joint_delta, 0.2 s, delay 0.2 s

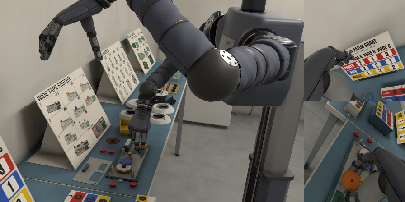R joints 23 59 -65 119 58 -40 -20, 341 -151 57, 0 0 -100, 33 94 0, 35, tips 15 21 124, 24 71 125, 6 71 125, -10 40 60, -21 40 54. L joints 92 51 -58 103 70 -98 44, 560 254 503, 0 0 -100, -100 0 0, 96, tips 15 12 123, 21 -106 124, 4 -106 125, -13 -107 122, -28 -104 102. Torso joints 861. Base. Camera 475 1068 699, -12 -93 -35, -99 10 7

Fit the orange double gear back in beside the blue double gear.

R643430445407771342112485t501509499i499494499m500495499r500501498l500501498 L500500500499500501499500 B500500500
